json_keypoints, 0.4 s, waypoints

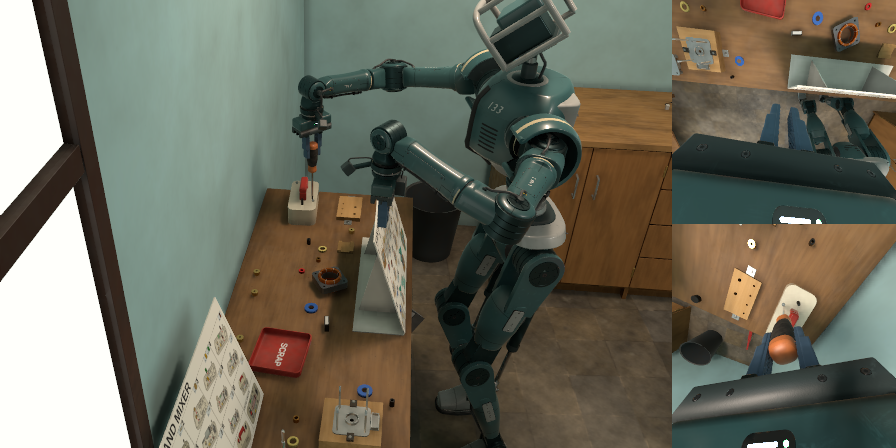R 548 -279 233, -1 -1 -100, 86 51 -1, 29. L 428 298 372, 0 0 -100, -32 -95 0, 13. Base. Camera 684 1620 1275, -9 -82 -56, -99 10 2
{"right": {"points": [548.5, -277.7, 353.4, 526.9, -291.4, 233.7, 568.8, -266.9, 233.1]}, "left": {"points": [428.1, 298.1, 491.5, 423.0, 282.6, 371.5, 433.3, 313.7, 371.5]}, "base": [0.0, 0.0, 0.000]}

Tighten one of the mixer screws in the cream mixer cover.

{"right": {"points": [546.2, -278.2, 349.3, 535.4, -279.7, 229.4, 555.4, -279.7, 229.3]}, "left": {"points": [428.6, 297.9, 491.3, 423.3, 282.4, 371.3, 433.7, 313.5, 371.3]}}
